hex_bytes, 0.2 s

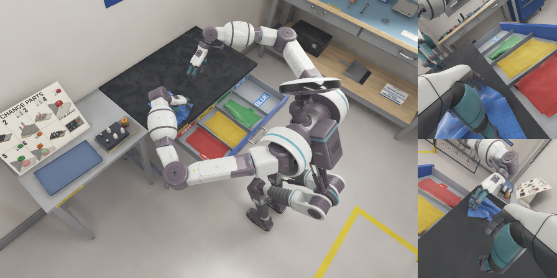R 11 1229 1263, -1 100 -1, -66 -1 -75, 57, tips 21 19 153, 30 96 154, 6 97 154. L -88 1315 1014, 0 100 0, -73 0 -68, 119, tips 21 14 152, 30 -130 153, 6 -131 154. Base. Camera 2158, 6 84 54, 100 -7 0

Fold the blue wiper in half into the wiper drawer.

8008008008008008008458008008008008008008008008008037E2800800800800000800800800800800800800800800800800800
